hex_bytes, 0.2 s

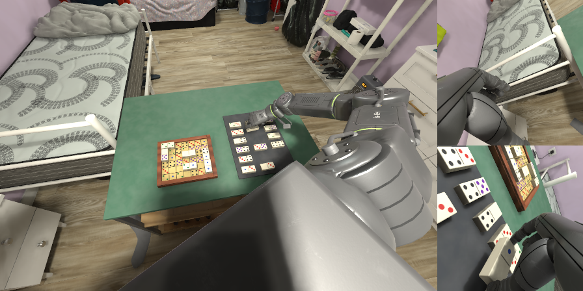R 162 630 519, -9 93 36, -96 0 -26, 37, tips 13 6 105, 13 73 106, 6 37 57, -8 34 51, -18 34 46. L -516 282 36, 0 100 0, 57 0 -82, 81, tips 13 10 103, 18 -89 104, 3 -90 105, -11 -90 102, -24 -88 86. Base. Head -35 57. Camera 1417, 0 84 55, 100 0 0

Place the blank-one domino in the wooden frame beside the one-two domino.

861A6778973280D5F7BA88008008008008008008018007EC8018077F47FE8027F1800800800800800800000800800800800800800800800800800800800800800800800800800800800
